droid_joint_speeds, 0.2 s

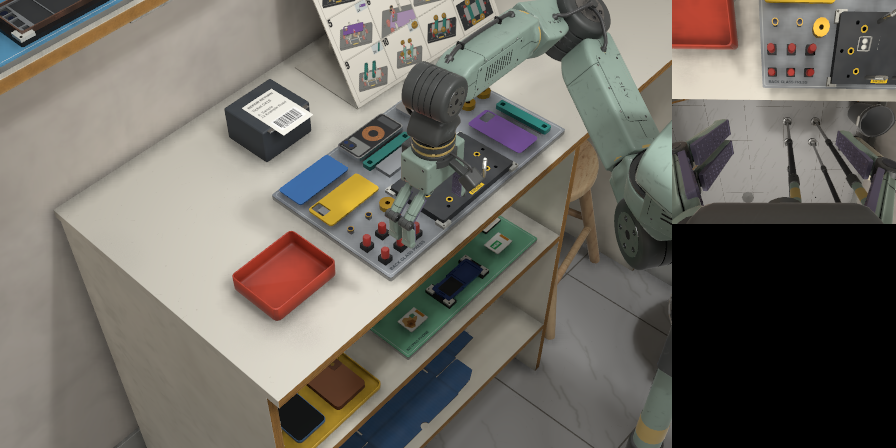R joints 34 110 -62 123 122 -101 96, 509 190 1001, 0 0 -100, 0 -100 0, 120. Torso joints 604. Base. Camera -127 984 2080, 50 -46 -73, -72 -69 -5

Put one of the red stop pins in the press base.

[0.09, -0.08, -0.02, -0.23, -0.12, -0.16, -0.32, 0.33, 0.000, 0.000, 0.000, 0.00]
